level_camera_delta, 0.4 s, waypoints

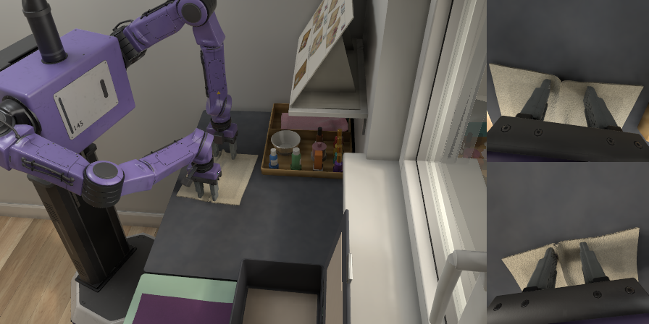R -186 1052 1060, 0 100 0, -95 0 32, 39. L -137 1053 1261, 0 100 0, 95 0 -30, 54. Base. Camera 1829, -5 66 75, 100 7 0

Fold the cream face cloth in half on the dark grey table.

R500501500500500500496 L500501500500499500497 B500500500
